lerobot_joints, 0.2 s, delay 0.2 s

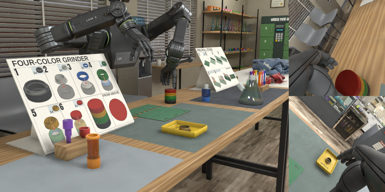R joints 65 82 -44 124 75 -81 40, 456 -340 247, 0 0 -100, 100 0 0, 81, tips 13 -10 103, 18 89 104, 3 89 105, -11 90 102, -24 88 86. L joints 118 -3 -134 95 -36 80 25, 376 33 95, 0 0 -100, 78 -63 0, 75, tips 12 4 104, 17 -83 105, 3 -83 105, -11 -83 103, -23 -83 89. Torso joints 650. Base. Camera 1129 -1309 319, -55 81 -18, 83 56 0
{"right_j1.pos": 65.1, "right_j2.pos": 82.2, "right_j3.pos": -43.8, "right_j4.pos": 123.8, "right_j5.pos": 75.5, "right_j6.pos": -81.1, "right_j7.pos": 39.5, "right_grip.pos": 100, "right_thumb_x.pos": 12.5, "right_thumb_y.pos": -10.3, "right_thumb_z.pos": 103.3, "right_index_x.pos": 17.7, "right_index_y.pos": 89.0, "right_index_z.pos": 104.3, "right_middle_x.pos": 3.3, "right_middle_y.pos": 89.5, "right_middle_z.pos": 105.3, "right_ring_x.pos": -10.5, "right_ring_y.pos": 89.9, "right_ring_z.pos": 102.2, "right_little_x.pos": -23.7, "right_little_y.pos": 87.8, "right_little_z.pos": 85.8, "left_j1.pos": 118.0, "left_j2.pos": -3.0, "left_j3.pos": -134.4, "left_j4.pos": 94.6, "left_j5.pos": -36.3, "left_j6.pos": 80.4, "left_j7.pos": 24.8, "left_grip.pos": 93, "left_thumb_x.pos": 12.4, "left_thumb_y.pos": 4.4, "left_thumb_z.pos": 104.2, "left_index_x.pos": 17.4, "left_index_y.pos": -82.8, "left_index_z.pos": 105.2, "left_middle_x.pos": 3.3, "left_middle_y.pos": -82.9, "left_middle_z.pos": 105.3, "left_ring_x.pos": -11.0, "left_ring_y.pos": -83.0, "left_ring_z.pos": 102.5, "left_little_x.pos": -23.2, "left_little_y.pos": -82.6, "left_little_z.pos": 88.6, "t1.pos": 650.3, "forward.pos": 0.0, "left.pos": 0.0, "turn_left.pos": 0.0}

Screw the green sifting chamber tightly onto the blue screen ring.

{"right_j1.pos": 65.0, "right_j2.pos": 82.4, "right_j3.pos": -43.8, "right_j4.pos": 123.9, "right_j5.pos": 75.5, "right_j6.pos": -81.0, "right_j7.pos": 39.5, "right_grip.pos": 100, "right_thumb_x.pos": 12.5, "right_thumb_y.pos": -10.3, "right_thumb_z.pos": 103.3, "right_index_x.pos": 17.8, "right_index_y.pos": 89.0, "right_index_z.pos": 104.3, "right_middle_x.pos": 3.3, "right_middle_y.pos": 89.5, "right_middle_z.pos": 105.3, "right_ring_x.pos": -10.6, "right_ring_y.pos": 89.9, "right_ring_z.pos": 102.2, "right_little_x.pos": -23.7, "right_little_y.pos": 87.8, "right_little_z.pos": 85.8, "left_j1.pos": 113.6, "left_j2.pos": 16.6, "left_j3.pos": -131.4, "left_j4.pos": 100.3, "left_j5.pos": -26.7, "left_j6.pos": 61.7, "left_j7.pos": 67.1, "left_grip.pos": 93, "left_thumb_x.pos": 12.5, "left_thumb_y.pos": 4.3, "left_thumb_z.pos": 104.3, "left_index_x.pos": 17.4, "left_index_y.pos": -82.7, "left_index_z.pos": 105.2, "left_middle_x.pos": 3.3, "left_middle_y.pos": -82.7, "left_middle_z.pos": 105.4, "left_ring_x.pos": -11.0, "left_ring_y.pos": -83.1, "left_ring_z.pos": 102.5, "left_little_x.pos": -23.2, "left_little_y.pos": -82.8, "left_little_z.pos": 88.6, "t1.pos": 650.4, "forward.pos": 0.1, "left.pos": 0.0, "turn_left.pos": 0.0}
